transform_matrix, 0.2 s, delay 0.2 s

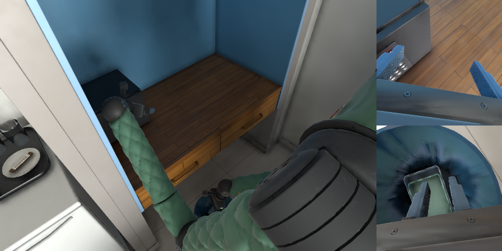R 475 67 258, 19 40 -90, 92 -39 2, 32. L 794 168 874, 50 -57 -65, -80 -59 -10, 110. Camera 69 431 1519, 56 -39 -73, -63 -77 -7
right matrix: 0.337 0.923 0.187 0.475 0.833 -0.385 0.397 0.067 0.438 0.022 -0.898 0.258; gripper: 0.032
left matrix: 0.319 -0.804 0.502 0.794 -0.573 -0.585 -0.574 0.168 0.755 -0.104 -0.647 0.874; gripper: 0.110

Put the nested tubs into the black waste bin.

right matrix: 0.450 0.865 0.221 0.461 0.767 -0.501 0.401 0.050 0.458 -0.011 -0.889 0.340
left matrix: 0.319 -0.804 0.502 0.793 -0.573 -0.586 -0.573 0.168 0.755 -0.106 -0.648 0.874
